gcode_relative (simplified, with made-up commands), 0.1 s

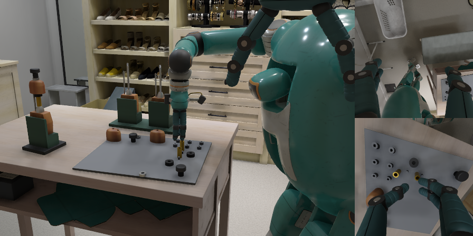R 377 -162 87, 2 -1 -100, 4 100 -1, 19, tips 0 -19 145, 12 17 147, -12 18 147. L 301 437 381, 0 0 -100, 82 -58 -1, 126, tips 0 75 145, 12 -74 147, -12 -74 147. Base. Camera 485 837 466, -10 -95 -31, -99 10 0

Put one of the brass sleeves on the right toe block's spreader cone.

T1 G91 G1 X-0.2 Y1.5 Z-2.0 A0.0 B0.1 C0.0 S19.5
